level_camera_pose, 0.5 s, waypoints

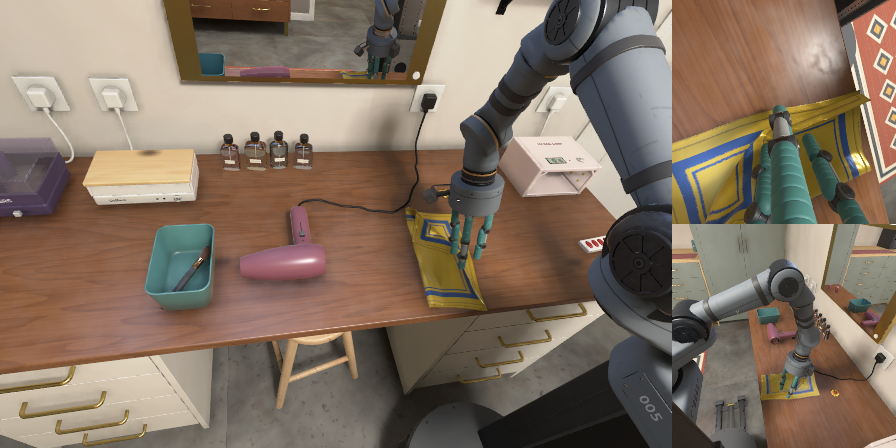R 367 618 486, 19 96 -23, 52 -29 -80, 44. Base. Camera 645, 8 74 66, 99 -11 0
R592654371519596477552471420044 B500500500

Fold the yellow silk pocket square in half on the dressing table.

R589656375517598491547484413008
